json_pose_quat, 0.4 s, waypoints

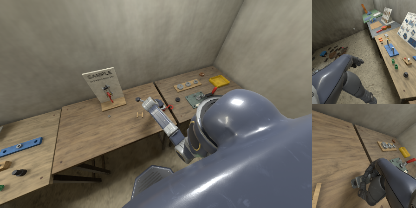R 467 -318 864, 0 1 -100, 47 -88 0, 5, tips 18 33 106, 18 60 108, 6 44 64, -10 42 57, -21 41 52. L 341 480 1251, 25 8 -97, -3 -100 -9, 96, tips 15 12 123, 21 -106 124, 4 -106 125, -13 -107 122, -28 -104 102. Base. Head -36 53. Camera 92 -43 1544, 49 -36 -80, -59 -81 0
{"right": {"position": [0.467, -0.318, 0.864], "rotation": [0.003, -0.970, -0.242, -0.001], "gripper": 0.005, "thumb": [0.018, 0.033, 0.106], "index": [0.018, 0.060, 0.108], "middle": [0.006, 0.044, 0.064], "ring": [-0.010, 0.042, 0.057], "little": [-0.021, 0.041, 0.052]}, "left": {"position": [0.341, 0.480, 1.251], "rotation": [0.042, -0.991, 0.018, -0.125], "gripper": 0.096, "thumb": [0.015, 0.012, 0.123], "index": [0.021, -0.106, 0.124], "middle": [0.004, -0.106, 0.125], "ring": [-0.013, -0.107, 0.122], "little": [-0.028, -0.104, 0.102]}, "base": [0.000, 0.000, 0.000], "head": [-0.635, 0.920]}

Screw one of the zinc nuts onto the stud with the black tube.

{"right": {"position": [0.467, -0.315, 0.864], "rotation": [0.003, -0.993, 0.116, 0.000], "gripper": 0.000, "thumb": [0.018, 0.034, 0.104], "index": [0.018, 0.056, 0.106], "ring": [-0.010, 0.043, 0.057]}, "left": {"position": [0.341, 0.479, 1.252]}}
